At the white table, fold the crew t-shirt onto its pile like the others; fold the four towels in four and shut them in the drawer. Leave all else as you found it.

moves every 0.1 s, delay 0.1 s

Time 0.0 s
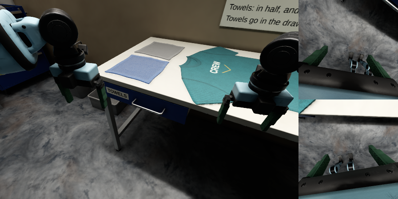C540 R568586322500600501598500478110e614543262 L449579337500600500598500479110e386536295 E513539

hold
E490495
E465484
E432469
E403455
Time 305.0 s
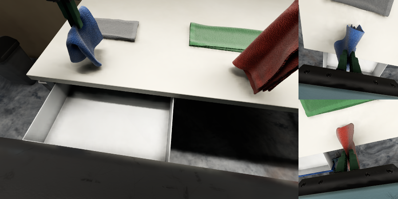C561 R586545326500600502599500485008e620518262 L444570351501600500599499486009e392537298 E508560

R495494489501500500500
R497495491
hold
hold
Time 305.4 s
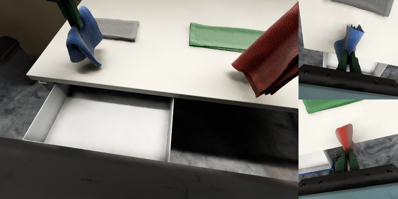C561 R584543321500600503599500485008e622518259 L444570351501600500599499486009e392537298 E508560

hold
hold
B500501500
B499505500
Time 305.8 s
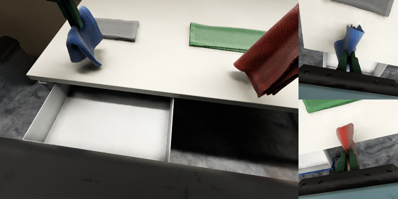C561 R584543320500600503599500485008e622518259 L444570351501600500599499486009e392537298 E508560

B499511500
B499517499
L498500500500500500500 B499522499
B499526499
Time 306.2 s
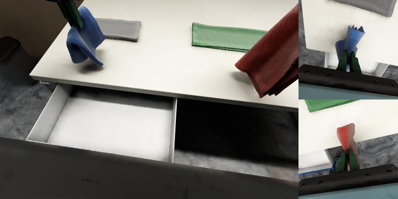C561 R584543320500600503599500485008e621518259 L444570351500600500599500486009e392537298 E508560

L499500500 B499530499
B498533499
B498534499
B498536498
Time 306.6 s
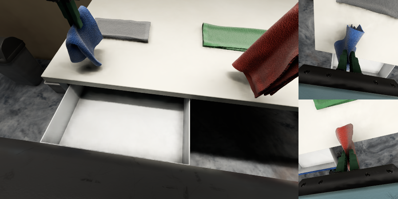C561 R584543320500600503599500485008e621518259 L444570351500600500599500486009e392537298 E508560

B498536498
B498535499
B498533499
B499530499
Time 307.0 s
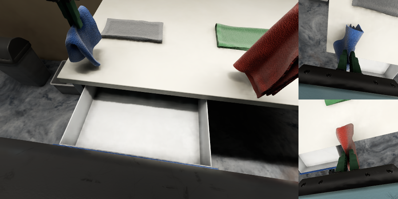C561 R584543320500600503599500485008e622518259 L444570351500600500599500486009e392537298 E508560

B499527499
B499523499
B499519499
B499513499
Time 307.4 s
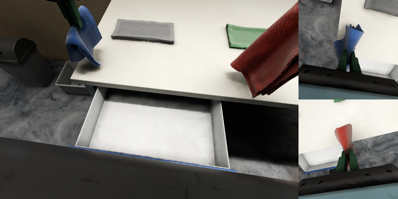C561 R584543320500600503599500485008e622518259 L444570351500600500599500486009e392537298 E508560

B499507500
hold
hold
hold
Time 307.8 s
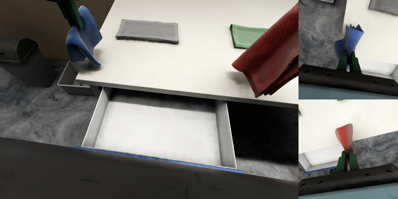C561 R584543320500600503599500485008e622518259 L444570351500600500599500486009e392537298 E508560

hold
hold
hold
E495497
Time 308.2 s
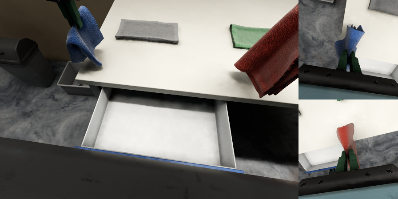C561 R584543320500600503599500485008e622518259 L444570351500600500599500486009e392537298 E508560

E481490
E467483
E467483
hold
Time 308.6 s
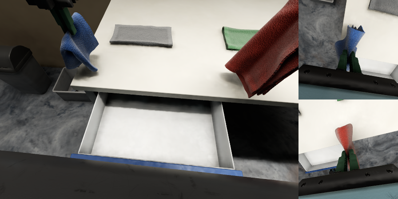C559 R579543325500600503600500492008e620518266 L437571347500600500600500492009e388537291 E504558

hold
hold
hold
hold
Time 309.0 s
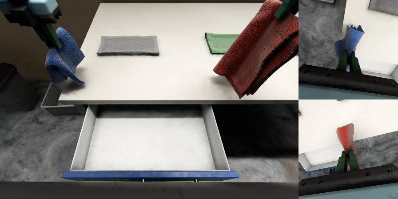C557 R572544331500600503600500499008e617519275 L428571341500600500600500500009e384538282 E500556

hold
hold
hold
hold
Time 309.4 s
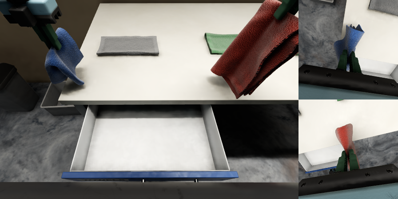C557 R571544331500600503600500499008e617519275 L428571341500600500600500500009e384538282 E500556

hold
hold
hold
hold
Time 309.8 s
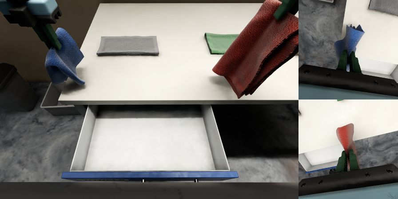C557 R571544331500600503600500499008e617519275 L428571341500600500600500500009e384538282 E500556

hold
hold
hold
hold
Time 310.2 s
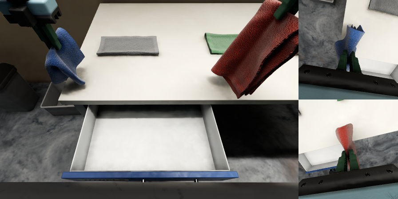C557 R571544331500600503600500499008e617519275 L428571341500600500600500500009e384538282 E500556

hold
hold
hold
hold
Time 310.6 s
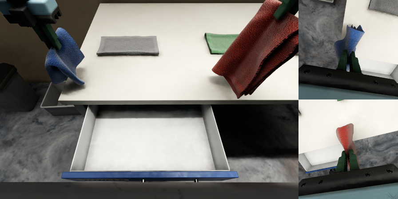C557 R572544331500600503600500499008e617519275 L428571341500600500600500500009e384538282 E500556

hold
hold
hold
hold
